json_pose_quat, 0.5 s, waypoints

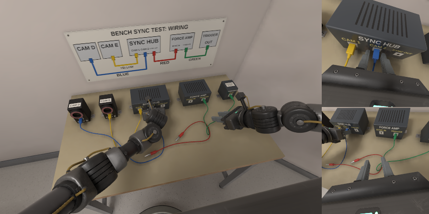R 472 -346 157, 64 30 -71, 42 -91 0, 33. L 655 -74 41, 75 0 -66, 0 -100 0, 32. Base. Camera 125 -16 725, 62 -13 -78, -20 -98 0
{"right": {"position": [0.472, -0.346, 0.157], "rotation": [0.084, -0.902, -0.200, -0.374], "gripper": 0.033}, "left": {"position": [0.655, -0.074, 0.041], "rotation": [0.001, 0.910, -0.001, 0.415], "gripper": 0.032}, "base": [0.000, 0.000, 0.000]}

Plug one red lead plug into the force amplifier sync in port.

{"right": {"position": [0.477, -0.326, 0.148], "rotation": [0.121, -0.873, -0.308, -0.358]}, "left": {"position": [0.599, -0.053, 0.088], "rotation": [0.013, 0.911, -0.031, 0.412]}}
